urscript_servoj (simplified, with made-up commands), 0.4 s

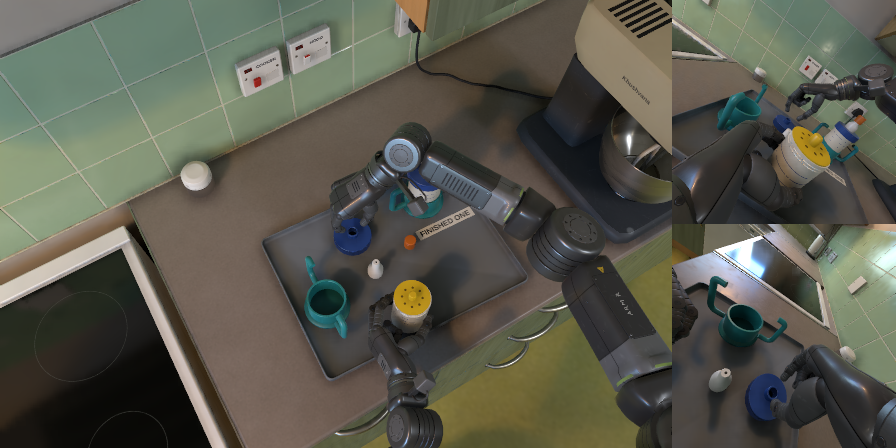R joints 82 36 -66 49 101 -74 -51, 634 -275 68, -1 1 -100, 52 85 1, 17, tips 15 25 124, 15 70 125, 7 44 74, -10 40 66, -22 39 60. L joints 32 2 -58 104 -6 -48 111, 447 -207 61, 16 -94 -31, -98 -17 0, 58, tips 15 -9 125, 24 -82 125, 6 -82 125, -10 -40 62, -21 -40 56. Torso joints 297. Base. Camera 296 130 1137, 31 -32 -90, -77 -64 -3
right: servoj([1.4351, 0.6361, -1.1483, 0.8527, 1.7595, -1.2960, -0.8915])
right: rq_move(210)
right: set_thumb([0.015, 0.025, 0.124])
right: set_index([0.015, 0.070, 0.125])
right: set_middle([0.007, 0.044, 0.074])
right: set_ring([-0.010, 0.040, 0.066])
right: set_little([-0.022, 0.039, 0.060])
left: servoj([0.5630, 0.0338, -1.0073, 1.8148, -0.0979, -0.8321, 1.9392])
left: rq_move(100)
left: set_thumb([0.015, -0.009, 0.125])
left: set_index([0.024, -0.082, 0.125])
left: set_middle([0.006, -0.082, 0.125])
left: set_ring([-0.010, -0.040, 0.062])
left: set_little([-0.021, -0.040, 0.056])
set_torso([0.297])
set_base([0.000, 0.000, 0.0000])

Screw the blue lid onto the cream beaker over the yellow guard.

right: servoj([1.4288, 0.6272, -1.1481, 0.8393, 1.7523, -1.2926, -0.9196])
right: set_middle([0.007, 0.043, 0.074])
right: set_ring([-0.010, 0.041, 0.065])
left: rq_move(139)
left: set_thumb([0.018, -0.049, 0.116])
left: set_index([0.021, -0.059, 0.121])
left: set_middle([0.006, -0.062, 0.120])
left: set_ring([-0.010, -0.041, 0.058])
left: set_little([-0.021, -0.041, 0.053])
set_base([0.000, 0.000, 0.0001])
